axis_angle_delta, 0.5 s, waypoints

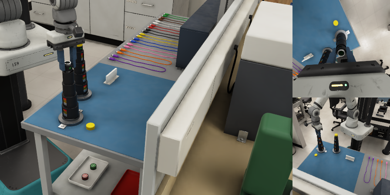R 536 -34 219, 0 -1 -100, -7 -100 1, 30. Base. Camera 1400 -607 732, -56 64 -52, 72 69 6

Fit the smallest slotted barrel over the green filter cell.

position: 0.0 0.0 -0.2; rotation: 0.01 -0.01 -1.00 34.3; gripper: 1.9
base: 0.0 0.0 0.0
